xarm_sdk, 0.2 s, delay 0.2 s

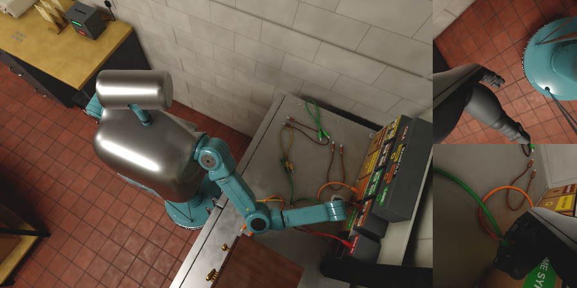R 99 -776 1105, -24 -39 -89, 97 -2 -26, 4, tips 18 33 106, 18 58 108, 7 45 62. L 93 230 658, -75 -4 -66, -65 -16 75, 96, tips 15 12 123, 21 -106 124, 4 -106 125. Base. Camera -243 -420 2282, 33 20 -92, 42 -91 -5
right.set_servo_cartesian([99.0, -776.2, 1105.5, -163.9, 22.6, 95.3])
right.set_gripper_position(32)
right.move_thumb(17.5, 33.3, 106.3)
right.move_index(18.3, 58.4, 108.1)
right.move_middle(6.6, 45.5, 62.0)
left.set_servo_cartesian([93.4, 229.9, 657.5, 131.4, 5.3, -82.3])
left.set_gripper_position(850)
left.move_thumb(15.2, 12.0, 123.1)
left.move_index(21.2, -105.7, 124.2)
left.move_middle(4.1, -106.2, 125.3)
base.move(0.0, 0.0, 0.0)

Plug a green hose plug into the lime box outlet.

right.set_servo_cartesian([94.9, -788.3, 1106.9, -163.7, 24.8, 94.4])
right.set_gripper_position(0)
right.move_thumb(18.5, 41.2, 102.5)
right.move_index(20.3, 50.3, 104.0)
right.move_middle(6.5, 45.5, 62.4)
left.set_servo_cartesian([93.4, 229.8, 657.5, 131.4, 5.3, -82.3])
base.move(0.2, 0.0, 0.0)
